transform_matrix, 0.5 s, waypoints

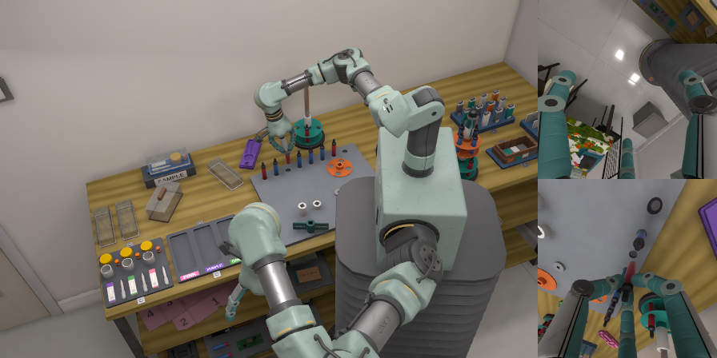R 386 -503 112, -21 5 -98, 27 -96 -11, 11, tips 0 -13 146, 12 7 145, -11 7 146. L 337 302 464, 0 0 -100, 0 -100 0, 142, tips 0 82 147, 71 -41 147, -71 -41 147. Base. Camera 193 857 1429, 13 -67 -73, -99 -11 -8
right matrix: 0.940 0.270 -0.210 0.386 0.287 -0.957 0.053 -0.503 -0.187 -0.110 -0.976 0.112; gripper: 0.011; thumb: 0.000 -0.013 0.146; index: 0.012 0.007 0.145; middle: -0.011 0.007 0.146
left matrix: 1.000 0.000 -0.002 0.337 0.000 -1.000 -0.001 0.302 -0.002 0.001 -1.000 0.464; gripper: 0.142; thumb: 0.000 0.082 0.147; index: 0.071 -0.041 0.147; middle: -0.071 -0.041 0.147
base: 0.000 0.000 0.000

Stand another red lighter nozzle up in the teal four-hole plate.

right matrix: 0.812 0.556 -0.180 0.373 0.564 -0.826 -0.010 -0.609 -0.154 -0.094 -0.984 0.136; gripper: 0.000; thumb: 0.000 -0.004 0.142; index: 0.001 0.000 0.139; middle: 0.000 0.001 0.139
left matrix: 1.000 0.000 -0.001 0.337 0.000 -1.000 -0.001 0.301 -0.001 0.001 -1.000 0.464
